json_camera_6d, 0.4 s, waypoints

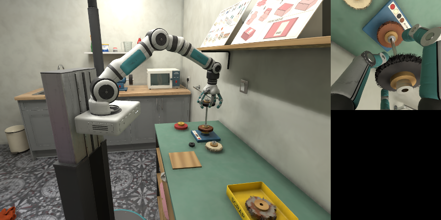R 295 -30 1204, -1 91 40, -6 -40 91, 113, tips 0 -5 146, 51 -16 147, 57 74 144, -58 75 143, -51 -16 146. Base. Camera 1413, 0 -95 -30
{"arm": {"position": [0.295, -0.030, 1.204], "rotation": [-0.998, 0.016, -0.053, -0.055, -0.404, 0.913], "gripper": 0.113, "thumb": [0.000, -0.005, 0.146], "index": [0.051, -0.016, 0.147], "middle": [0.057, 0.074, 0.144], "ring": [-0.058, 0.075, 0.143], "little": [-0.051, -0.016, 0.146]}, "base": [0.000, 0.000, 0.000]}

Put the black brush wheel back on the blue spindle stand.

{"arm": {"position": [0.295, 0.050, 1.230], "rotation": [-0.998, 0.016, -0.053, -0.055, -0.406, 0.912], "gripper": 0.098, "thumb": [0.000, -0.001, 0.143], "index": [0.050, -0.015, 0.147], "middle": [0.048, 0.069, 0.148], "ring": [-0.049, 0.070, 0.147], "little": [-0.051, -0.016, 0.146]}, "base": [0.000, 0.000, 0.000]}
